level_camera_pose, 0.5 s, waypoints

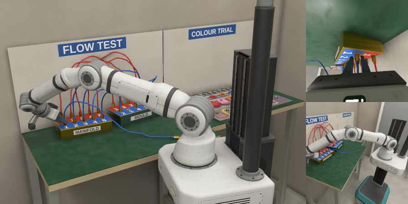R -437 657 1523, 44 66 61, -81 -1 59, 21. Base. Camera 1532, -1 35 94, 100 2 0
R391664631544566561419499559021 B500500500

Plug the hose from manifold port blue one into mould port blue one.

R385662622543567561419500558021
